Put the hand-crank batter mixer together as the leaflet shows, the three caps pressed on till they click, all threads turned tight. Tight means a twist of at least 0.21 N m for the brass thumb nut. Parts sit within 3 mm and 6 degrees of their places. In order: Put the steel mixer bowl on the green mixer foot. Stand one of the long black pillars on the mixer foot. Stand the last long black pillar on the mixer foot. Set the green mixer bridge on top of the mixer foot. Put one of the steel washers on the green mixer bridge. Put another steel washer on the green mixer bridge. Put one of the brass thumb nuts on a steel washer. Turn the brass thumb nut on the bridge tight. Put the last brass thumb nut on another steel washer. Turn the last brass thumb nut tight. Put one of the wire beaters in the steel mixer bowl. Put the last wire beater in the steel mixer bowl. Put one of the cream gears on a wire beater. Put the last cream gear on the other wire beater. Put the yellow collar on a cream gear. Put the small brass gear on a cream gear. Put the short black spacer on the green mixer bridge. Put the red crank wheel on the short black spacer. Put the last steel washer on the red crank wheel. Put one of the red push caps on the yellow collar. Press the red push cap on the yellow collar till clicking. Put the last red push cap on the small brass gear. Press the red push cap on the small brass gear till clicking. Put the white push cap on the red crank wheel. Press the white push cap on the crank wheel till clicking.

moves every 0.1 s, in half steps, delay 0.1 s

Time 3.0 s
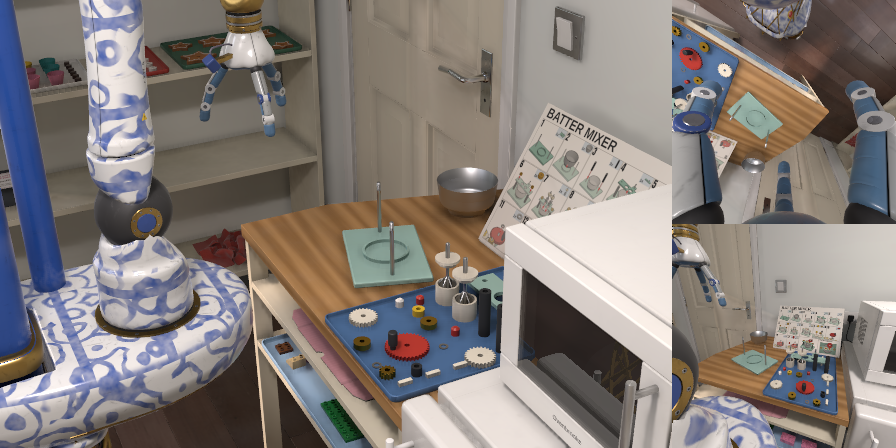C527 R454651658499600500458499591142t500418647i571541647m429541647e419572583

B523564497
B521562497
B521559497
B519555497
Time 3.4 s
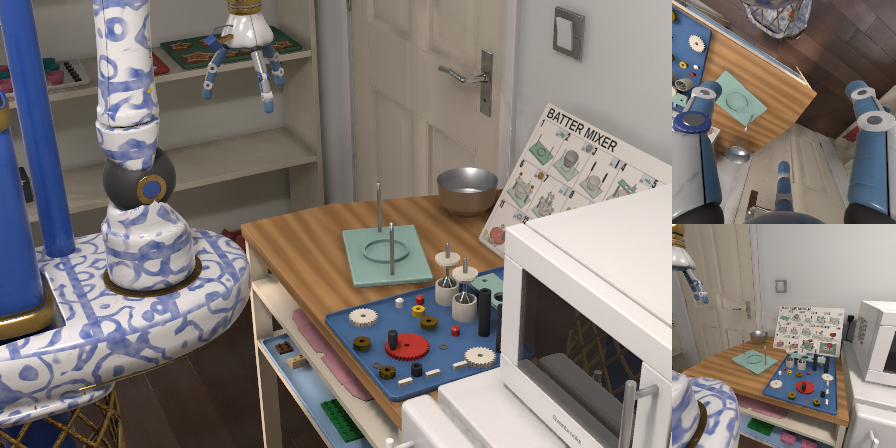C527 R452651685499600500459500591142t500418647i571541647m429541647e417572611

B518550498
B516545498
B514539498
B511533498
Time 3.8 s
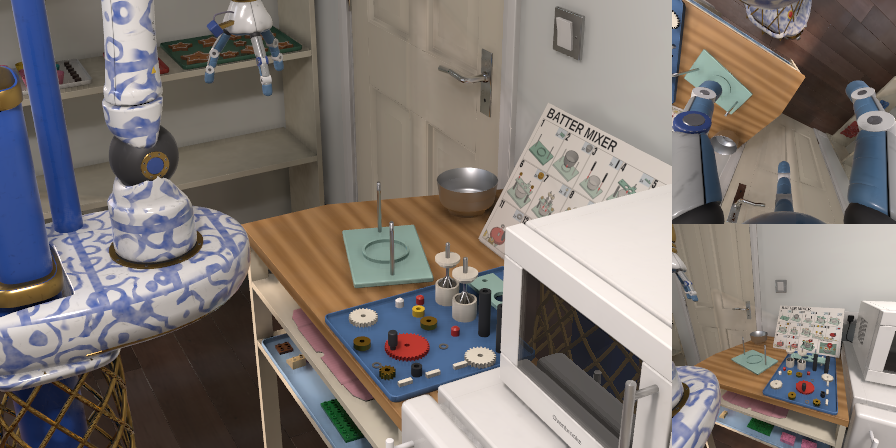C527 R451651706499600500460500591142t500418647i571541647m429541647e415572633

B509527499
B507520500
B504512500
hold
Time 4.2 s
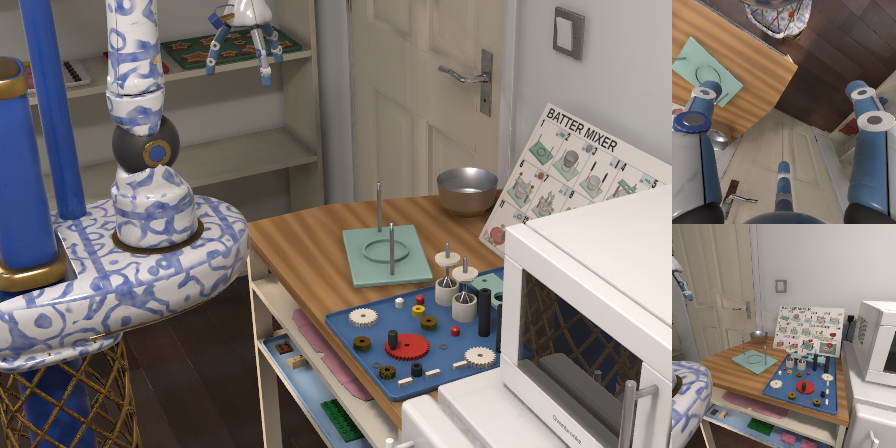C527 R450651717499600500460500592142t500418647i571541647m429541647e414572645

hold
hold
hold
hold
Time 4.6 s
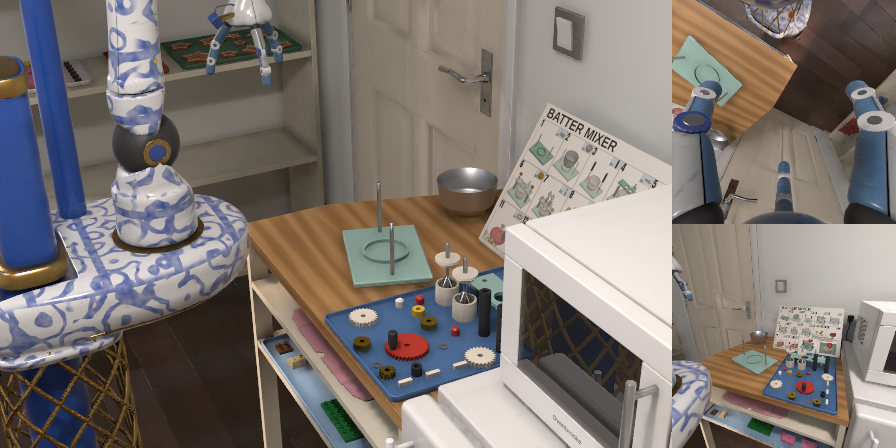C527 R450651717499600500460500592142t500418647i571541647m429541647e414572647

hold
R514504501
R528512503500502500500
R546524502500504498500
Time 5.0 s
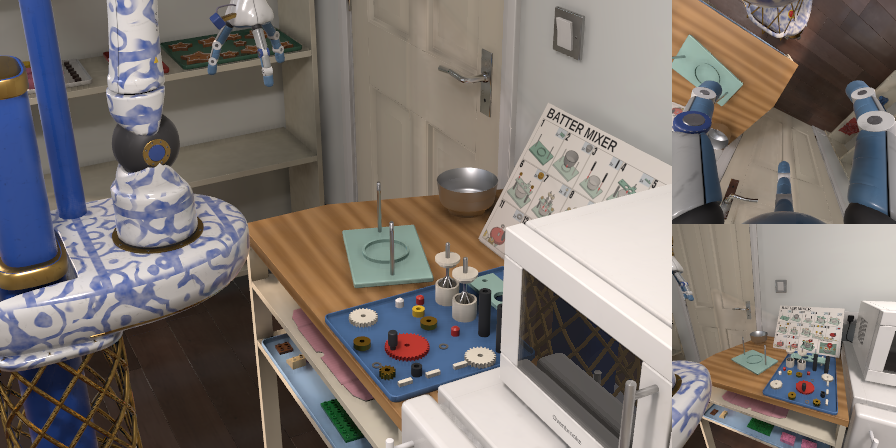C527 R452651718499600500460499592142t500418647i571541647m429541647e414572647

R560534504500506498500
R580542506502508498500
R594550507502512496500
R600554508503514494500
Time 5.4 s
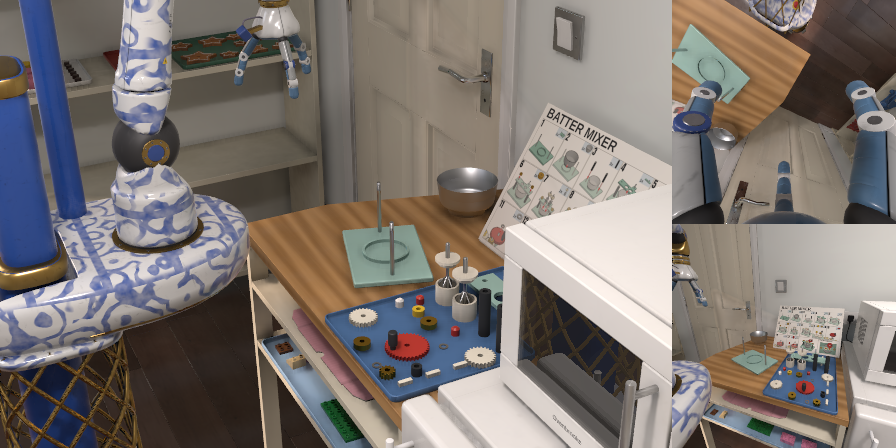C527 R466659719500600501464499593142t500418647i571541647m429541647e423574651

R600556508503514494500
R600556508505516494500
R602556508505516494500
R602556508505518494500
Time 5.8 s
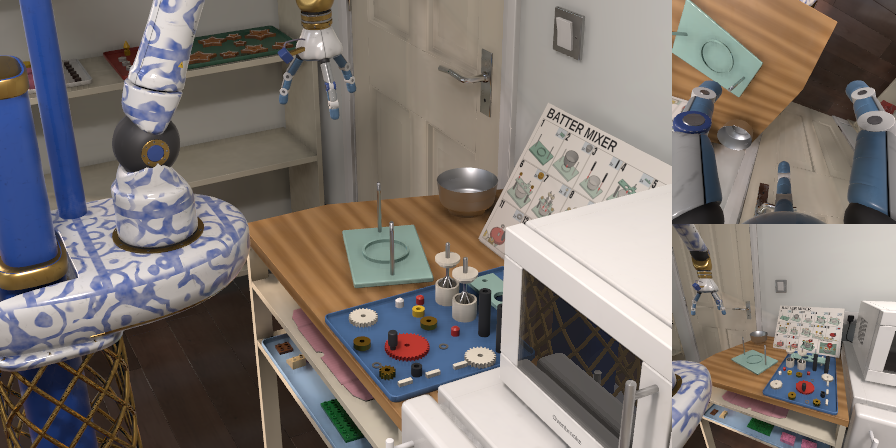C527 R486670721503600502475498597142t500418647i571541647m429541647e438578657

R602556510505518492500
R602554510505518492500
R600554508505518492500
R600556508505518492500
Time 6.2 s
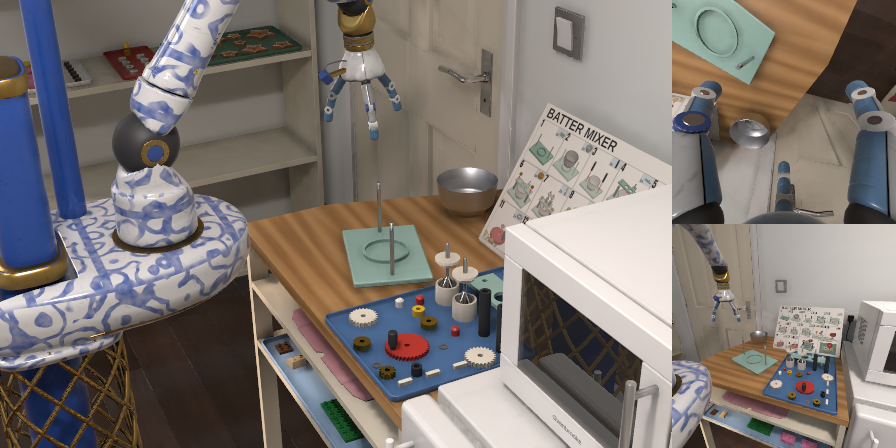C527 R508682723506600504487497599142t500418647i571541647m429541647e453587663

R602556510505516492500
R602556510505516494500
R602556510507516495500
R602556508507516495500
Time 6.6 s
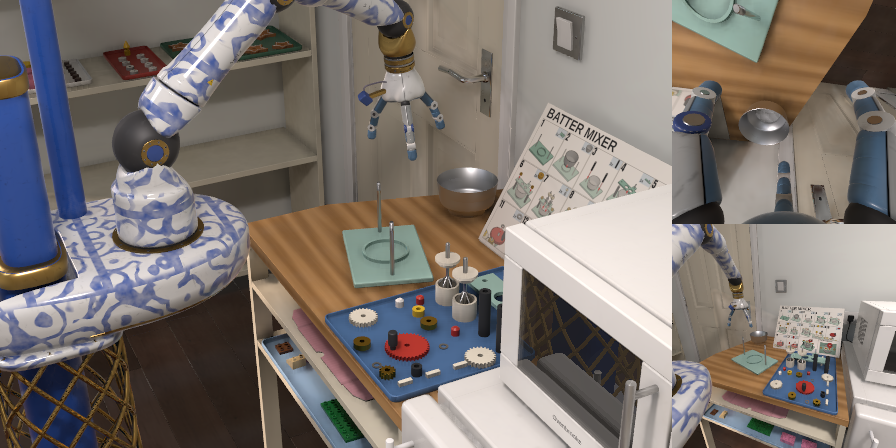C527 R529694725509599506499494600142t500418647i571541647m429541647e466599669

R600554508505514494500
R594550509505512494500
R586546508505510494500
R568542506503508494500
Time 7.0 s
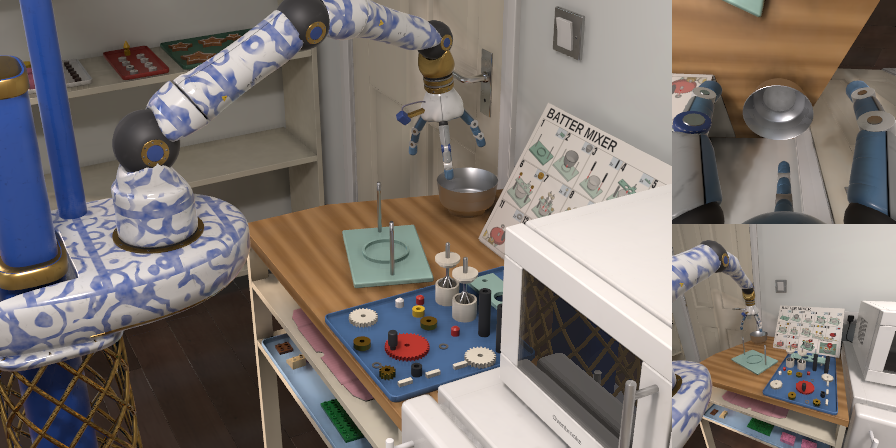C527 R549705727512599508508491599142t500418647i571541647m429541647e478617674

R550536507
R528528505502502498500
R512520503502502498500
R504510500
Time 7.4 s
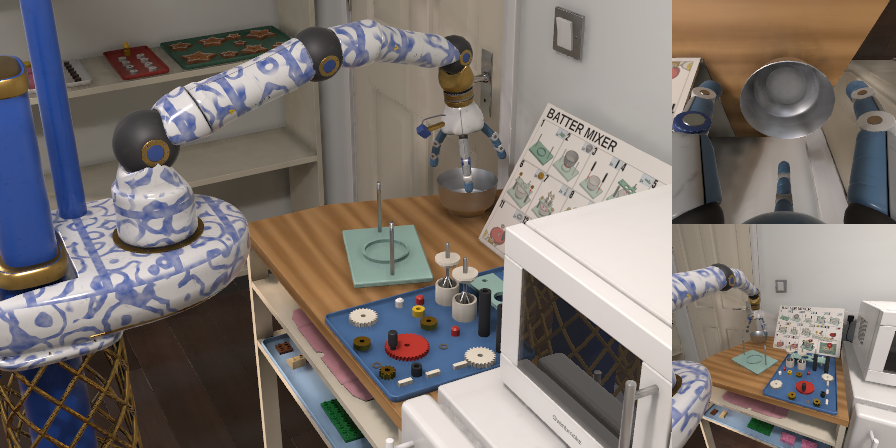C527 R558712727513599508511490599142t500418647i571541647m429541647e484633677

hold
hold
hold
hold
R497508506
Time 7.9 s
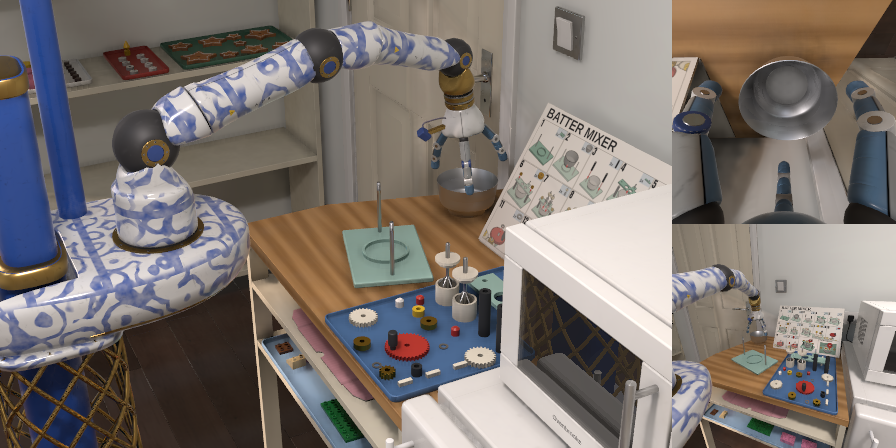C527 R558713727514599508512490599142t500418647i571541647m429541647e484634677

R495518510
R495528508
R498532504
R498532500
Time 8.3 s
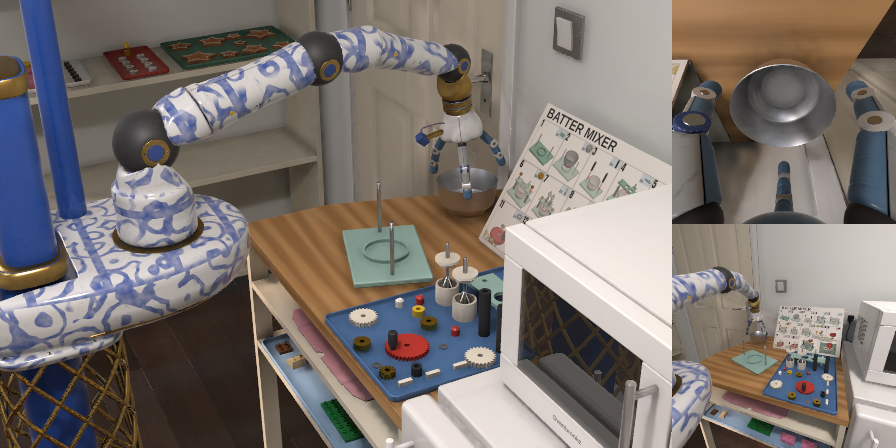C527 R557717729514599508512490599142t500418647i571541647m429541647e484635678

R500526500
R500518500
R500512500
hold
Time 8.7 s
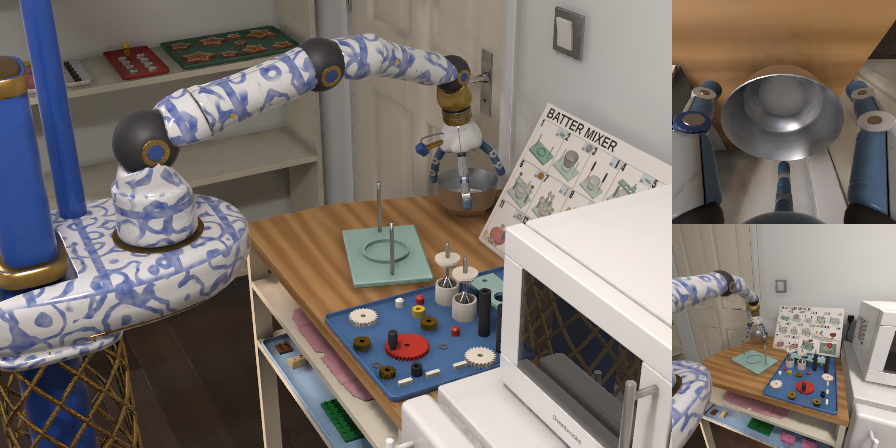C527 R557722729514599508512490599142t500418647i571541647m429541647e484638679

hold
Rt500503500i498499500m502499500
Rt500505500i496498500m504498500
Ri496498500m504498500
Rt500504500i496498500m504498500
Rt500503500i496498500m504498500
Rt500503500i497498500m503498500
Rt500503500i497498500m503498500
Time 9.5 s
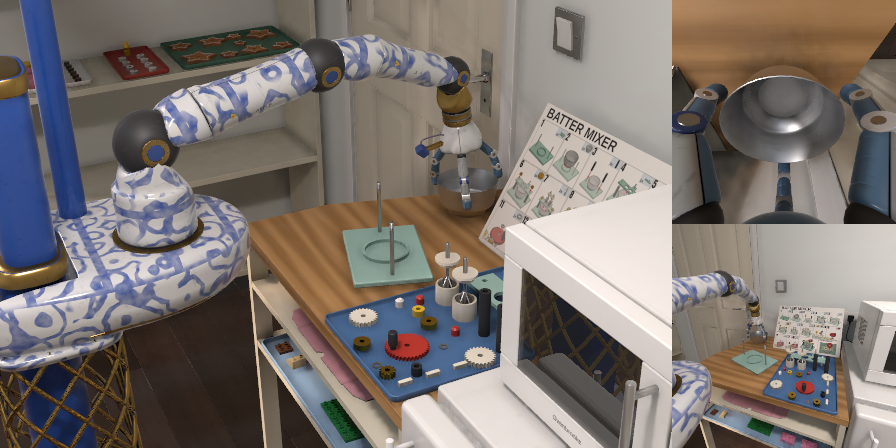C527 R557722729514599508512490599132t500425647i564537647m436537647e484639679

Rt500503500i497498500m503498500
Rt500503500i497498500m503498500
Rt500503500i497498500m503498500
Rt500503500i497498500m500500499
R498500500t500503500i497498500m498501500
Rt500498500i497498500
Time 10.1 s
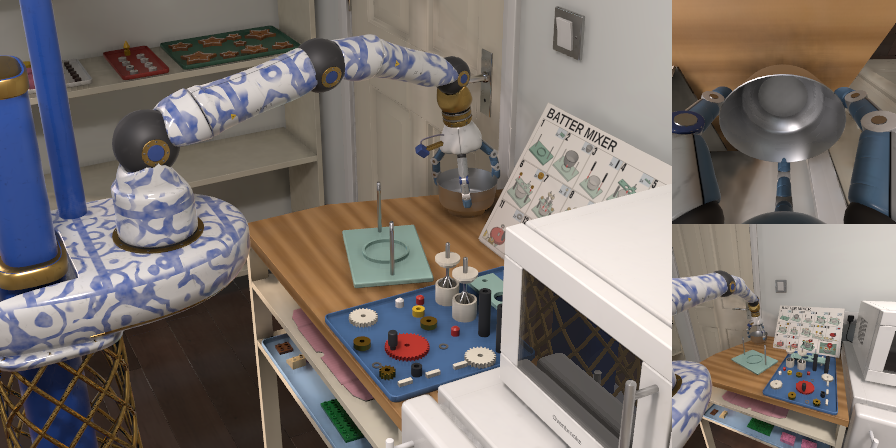C527 R557722729514599508512490599122t500431647i559534647m440535647e484639679

Ri497498500
Rt500502500m504497500
Rt500510501i491495501m512493502
Rt500515501i484491501m519489502
Rt500515501i481490501m520489502
hold
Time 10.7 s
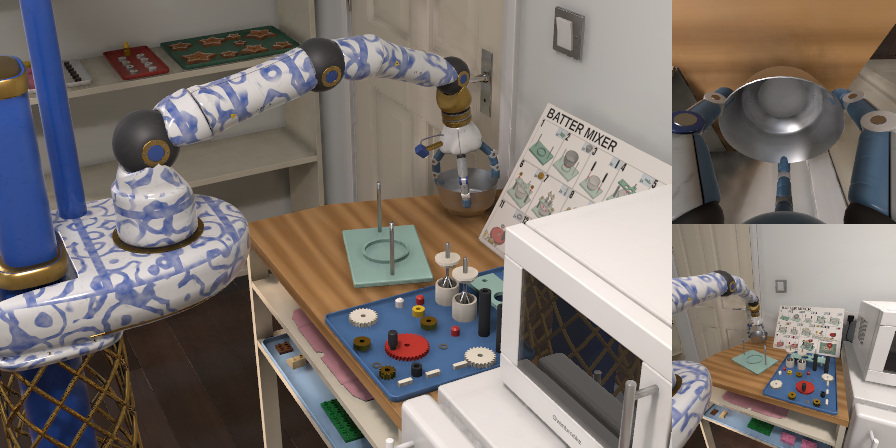C527 R557722729514599508512490599117t500433647i556532647m441535647e484638679

hold
Rt500513501
Rm518488502
hold
R500498500
R500486500
R500470500
R496450496
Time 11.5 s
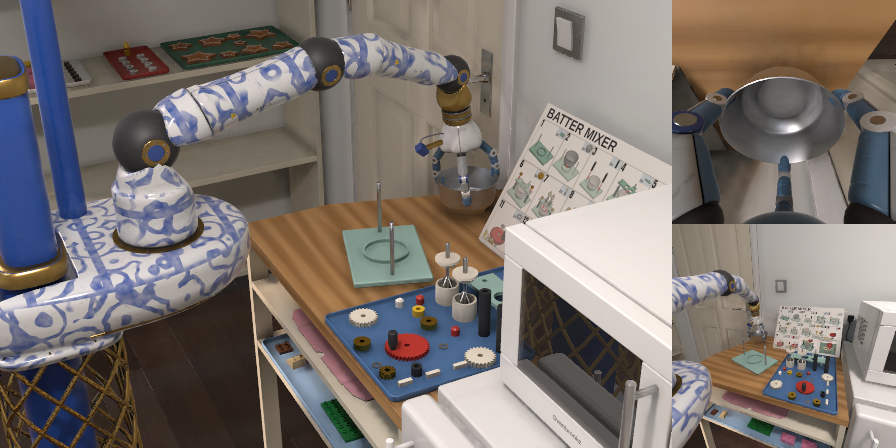C527 R557721729514599508512490599117t500433647i556532647m441535647e484638679

R491436489500502500500
R474426473500504500500
R456424456500506500500
R437430440500508500500
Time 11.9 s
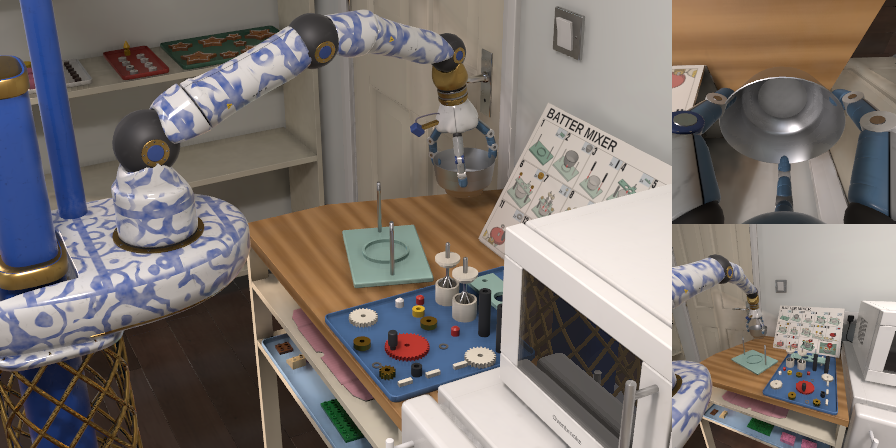C527 R554708725515599508514490599117t500433647i556532647m441535647e482626676

R428440431500510502500
R422450428500512502500
R423454426500512502500
R421456424500512502500
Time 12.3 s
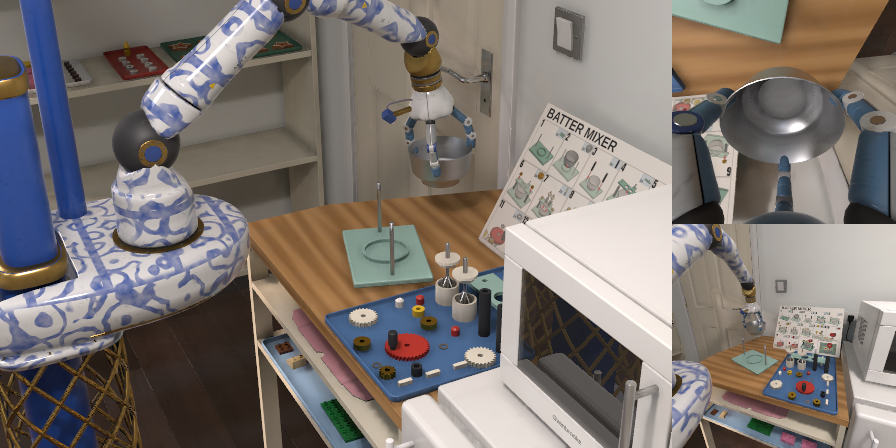C527 R539696711516598508521489597117t500433647i556532647m441535647e471602665

R421458424500512504500
R421460424498512504500
R421462424498512502500
R419472422498512502500
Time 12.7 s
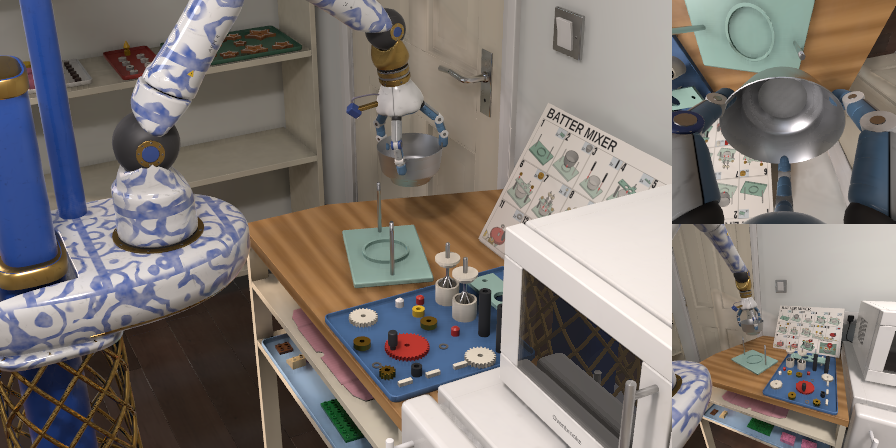C527 R523688696516598506529489595117t500433647i555532647m441535647e456586655

R419486424500510502500
R428520433500508504500
R443554446500508504500
R467580469
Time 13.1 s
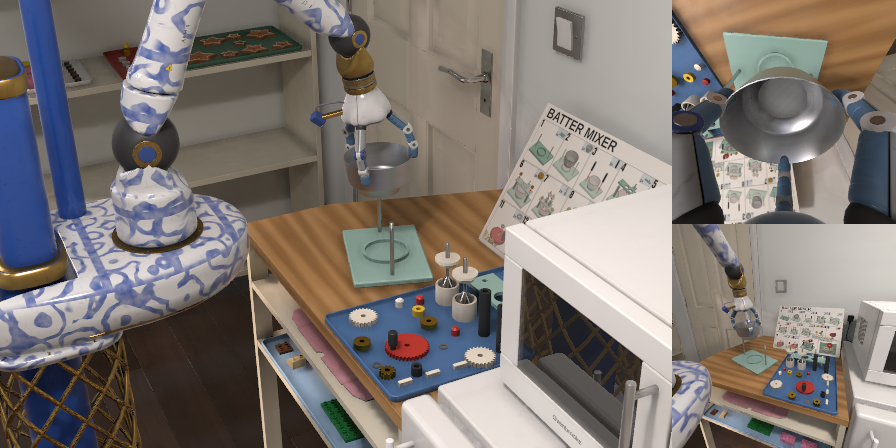C527 R507689681516598505536489593117t500433647i555532647m441535647e440578648

R487586489
R498576500i481491500m519489501
R500560500
R498540500
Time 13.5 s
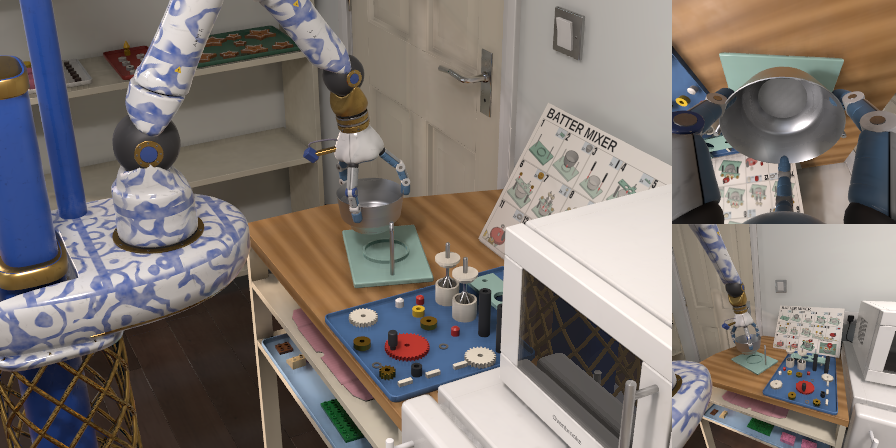C527 R505705678515599505538490592117t500433647i555532647m441535647e448581650

R498524500
hold
R500502500
hold
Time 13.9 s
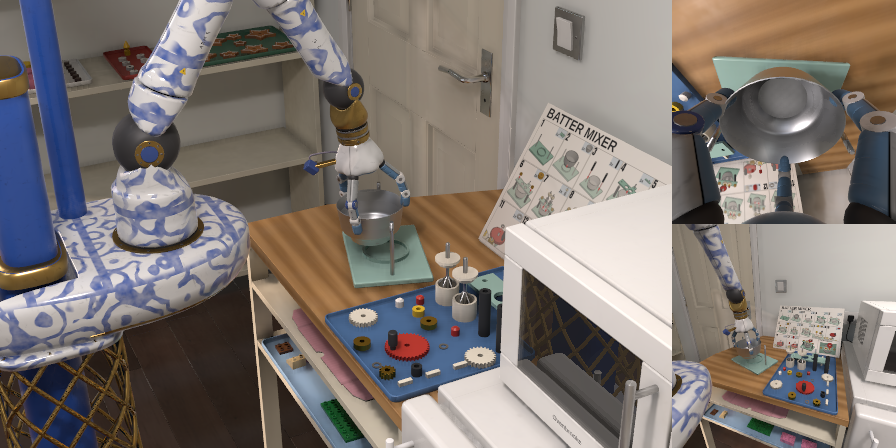C527 R505710678516599505538490592117t500434647i555532647m441535647e452583652

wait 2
R506502501
R512506501
R518510502498500500500
R520512502
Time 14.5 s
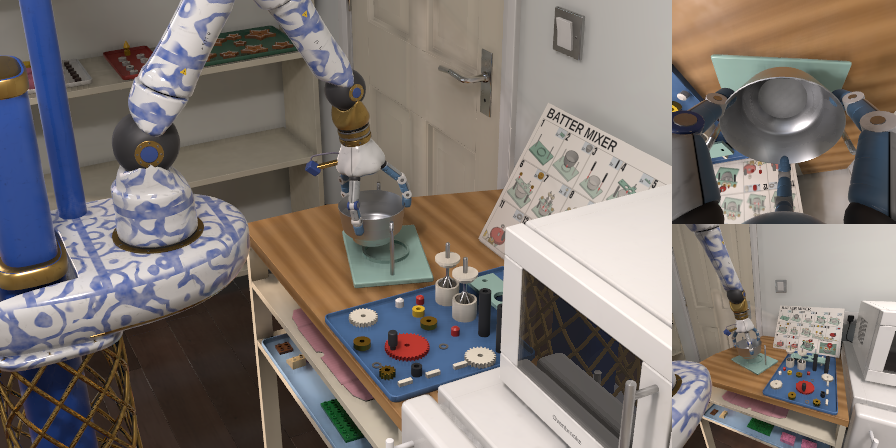C527 R506711678515599505538490592117t500434647i555532647m441535647e453584652

R520512502
R518512502
R514510501
R510508503498500498500
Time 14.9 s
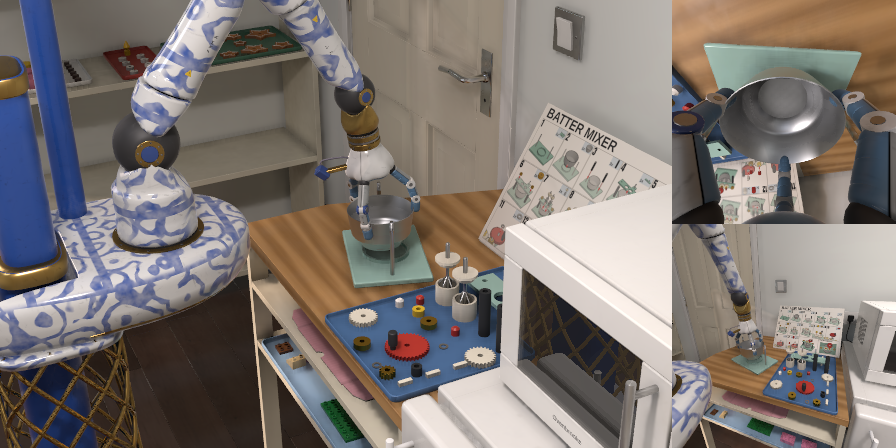C527 R510713679515599504538491592117t500434647i555532647m441535647e457587654

R506506501
R502504500
R502504500
R500504500
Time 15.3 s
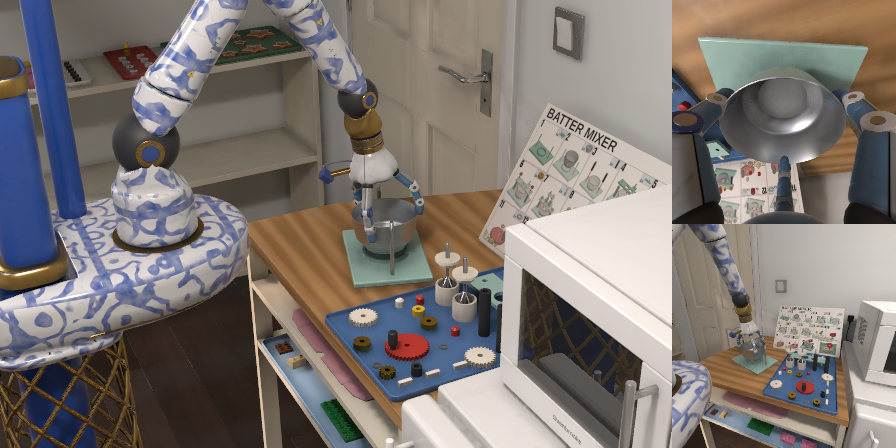C527 R511715679516599503538491592117t500434647i555532647m441535647e458588655

R500506500
R500508500
R500512500
R500512500
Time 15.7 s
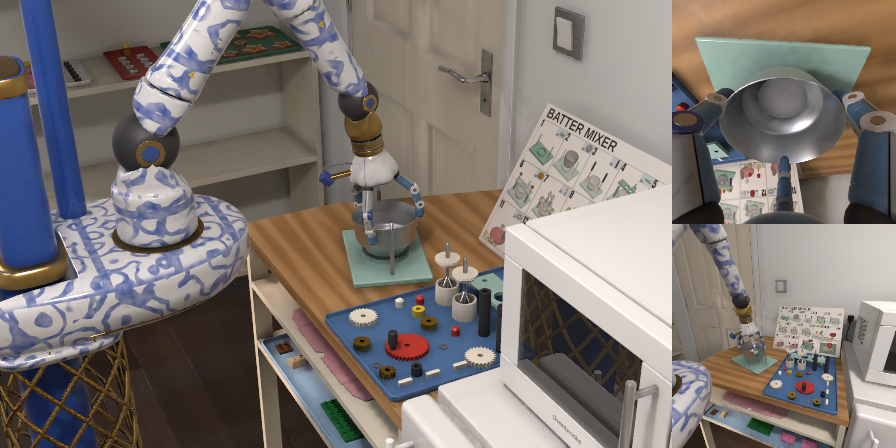C527 R512717679516599503538491592117t500434647i555532647m441535647e459589655

R498512500
R498510500
hold
R500502500t501513501i481491501m520490502
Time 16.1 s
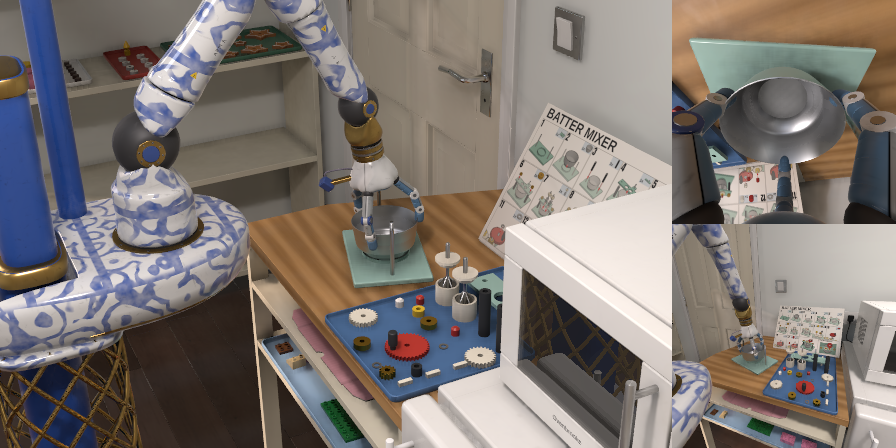C527 R511719679516599503537491592117t500434647i555532647m441535647e461590656

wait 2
Rt501509501i486493501m515492502
Rt500503500i495498500m505497501
R500502500500500500500t500499500i501500500m499500500
Rt500499500i501501500
Rt500498500i501501500m499501500
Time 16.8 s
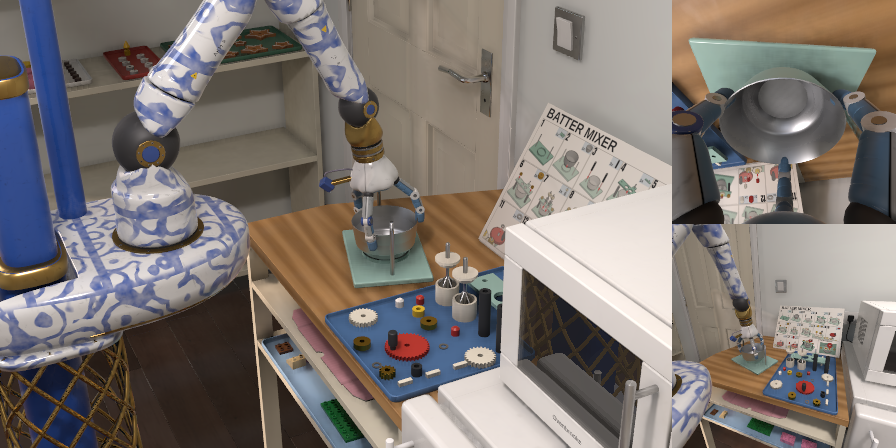C527 R512719679516599503538491592119t500433647i556533647m440536646e461590656

Rt500498500i502501500m499501500
Rt500494500i506503500m496503500
Rt500491500i510505500m492504500
Rm494503500
Rm498500500
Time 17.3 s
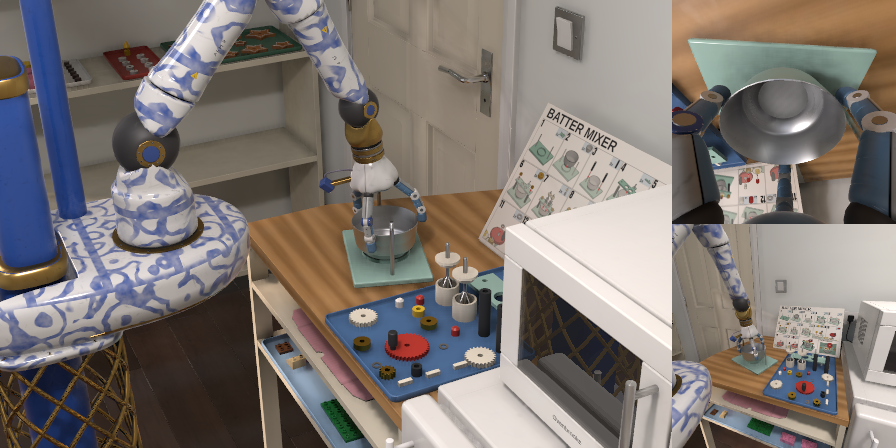C527 R511720679516599503537491592133t500426647i563537647m434539646e461590656

hold
hold
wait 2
R500486500
R500470500
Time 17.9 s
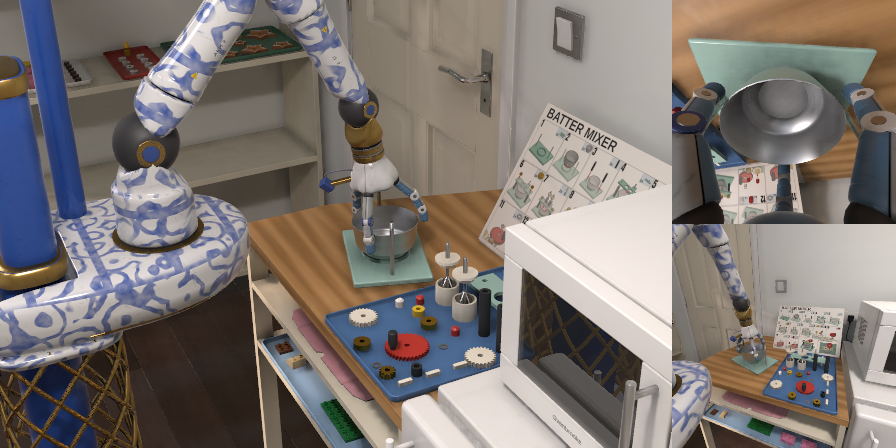C527 R512720679516599503538491592140t500422647i567539647m432539646e461590656

R500450500
R502436496
R507424485500498502500
R517420469500494504500t500503500i498499500m503498500
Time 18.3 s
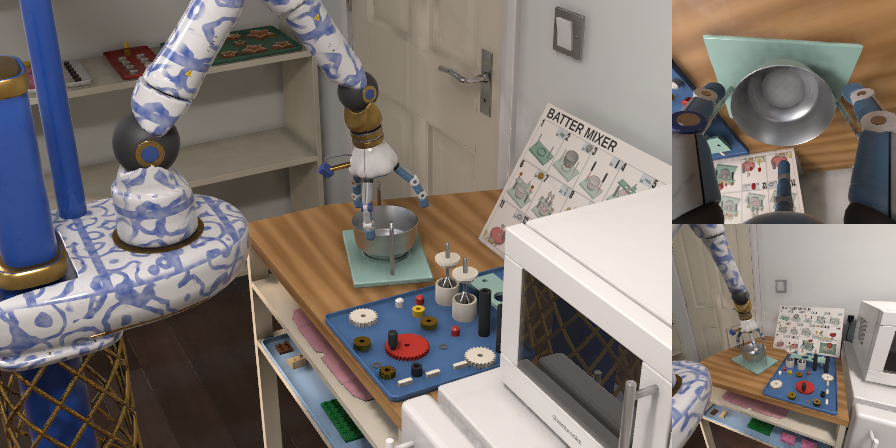C527 R512710679516599503537491592140t500422647i567539647m432539646e456586653

R531434445498492504500t500509500i493496500m508495500
R542454422497490506500t500512500i490494500m511494500
R549476410497490506500t500510500i490494500m511494500
R551490406495488506500t500506500i491494500m511494500
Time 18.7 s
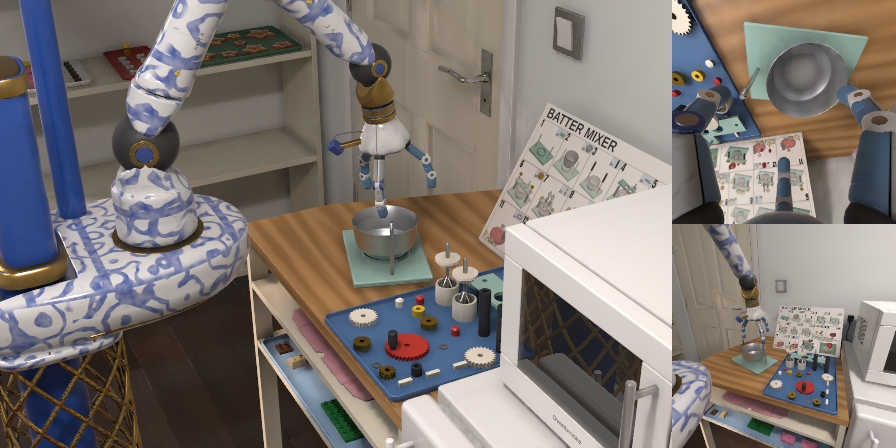C527 R517697668513599503533493594124t500430647i561535647m440535647e451582645

R551500406495486506500t500504500i490494500m511494500
R551504406495486506500t500505500i490494500m511494500
R549508406497486506500t500507500i490494500m511494500
R549510406497488506500t500508500i490494500m511493500
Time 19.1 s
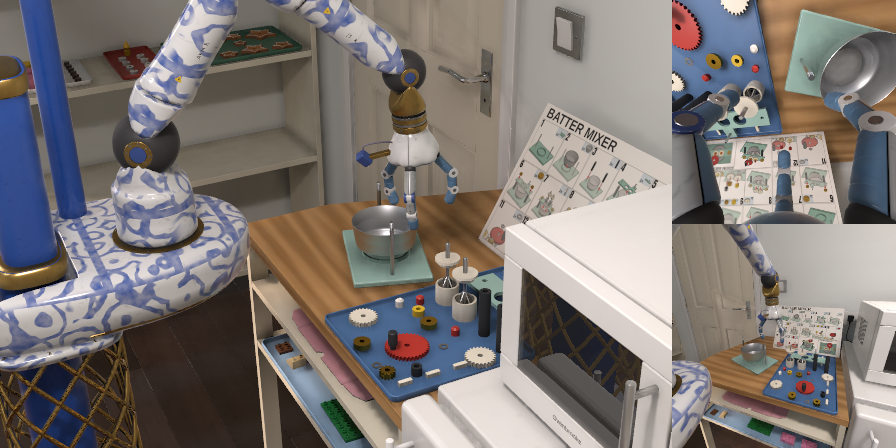C527 R528696649509600502523496597100t500438647i549528647m453528646e457586636

R549510408497488506500t500509500i490494500m510494500
R549510408495486506500t500509500i490494500m510494500
R549510408495488506500t500509500i489494500m510494500
R549510408498488504500t500509500i489494500m510494500
